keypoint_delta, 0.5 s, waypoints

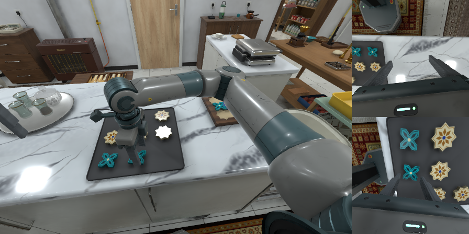R -132 468 291, 0 100 0, 7 0 100, 69. L -491 312 236, 0 100 0, -96 0 -29, 128. Base. Head -17 44. Camera 1414, 0 70 72, 100 0 0

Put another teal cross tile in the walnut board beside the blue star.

R499521500501499500501499500 L500500500500500500500500500 B500500500 E500500
